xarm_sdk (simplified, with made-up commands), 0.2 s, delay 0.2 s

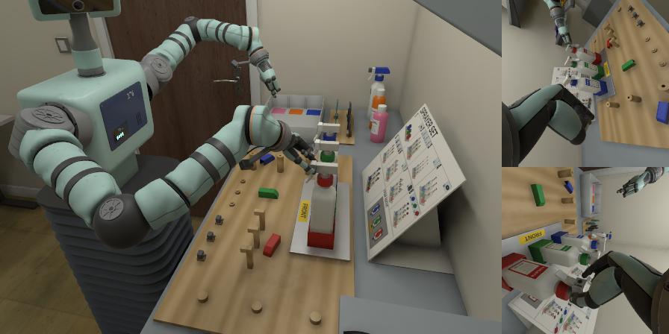R 592 -62 248, 69 1 -72, -2 100 -1, 21, tips 13 16 104, 13 63 106, 5 37 61. L 428 337 271, 28 20 -94, -57 82 0, 0, tips 18 -37 67, 14 -40 105, 5 -37 62. Base. Camera 635 -724 647, -24 82 -52, 97 24 -5
right.set_servo_cartesian([591.8, -62.3, 247.7, -179.6, 44.0, -178.8])
right.set_gripper_position(223)
right.move_thumb(12.6, 16.2, 104.4)
right.move_index(12.7, 62.8, 105.8)
right.move_middle(5.3, 37.0, 60.7)
left.set_servo_cartesian([428.2, 337.0, 270.7, 180.0, 20.1, -145.0])
left.set_gripper_position(0)
left.move_thumb(17.7, -37.2, 67.3)
left.move_index(14.4, -40.1, 104.5)
left.move_middle(4.9, -36.6, 62.5)
base.move(0.0, 0.0, 0.0)

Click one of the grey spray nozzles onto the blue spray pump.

right.set_servo_cartesian([558.5, -60.9, 252.0, -179.6, 44.0, -178.8])
right.set_gripper_position(229)
right.move_thumb(12.3, 15.9, 104.4)
right.move_index(12.7, 62.7, 105.8)
right.move_middle(5.3, 36.9, 62.1)
left.set_servo_cartesian([428.1, 336.9, 270.8, 180.0, 20.1, -145.0])
left.move_thumb(17.7, -37.3, 67.3)
left.move_index(14.1, -40.3, 104.6)
left.move_middle(4.9, -36.6, 62.4)
base.move(0.0, 0.1, 0.0)
